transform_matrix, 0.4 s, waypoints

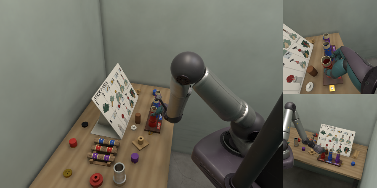R 493 118 117, 60 33 -73, 47 -88 -1, 19, tips 16 21 124, 16 66 125, 7 45 63, -10 42 56, -22 42 51. Base. Camera -173 602 834, 70 -41 -58, -48 -88 4
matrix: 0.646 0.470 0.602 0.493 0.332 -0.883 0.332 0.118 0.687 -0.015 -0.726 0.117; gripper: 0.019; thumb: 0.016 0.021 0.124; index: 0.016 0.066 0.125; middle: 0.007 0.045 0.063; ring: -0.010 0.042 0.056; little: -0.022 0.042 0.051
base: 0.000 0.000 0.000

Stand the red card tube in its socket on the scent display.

matrix: 0.646 0.471 0.601 0.494 0.333 -0.882 0.333 0.118 0.687 -0.015 -0.727 0.119; gripper: 0.017; middle: 0.007 0.044 0.063; little: -0.021 0.042 0.051
